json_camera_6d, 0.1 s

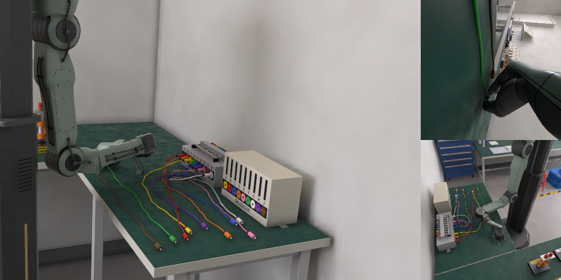R -422 91 2060, -29 28 91, -96 -4 -29, 7, tips 19 38 149, 21 75 151, 8 53 90, -13 48 80. Base. Camera 663, 8 -96 -26
{"arm": {"position": [-0.422, 0.091, 2.060], "rotation": [0.041, 0.959, -0.281, -0.956, -0.045, -0.291], "gripper": 0.007, "thumb": [0.019, 0.038, 0.149], "index": [0.021, 0.075, 0.151], "middle": [0.008, 0.053, 0.090], "ring": [-0.013, 0.048, 0.080]}, "base": [0.000, 0.000, 0.000]}

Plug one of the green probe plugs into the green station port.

{"arm": {"position": [-0.422, 0.095, 2.061], "rotation": [0.041, 0.958, -0.284, -0.956, -0.045, -0.290], "gripper": 0.008, "thumb": [0.020, 0.037, 0.149], "index": [0.020, 0.075, 0.150], "middle": [0.008, 0.053, 0.090], "ring": [-0.013, 0.048, 0.080]}, "base": [0.000, 0.000, 0.000]}
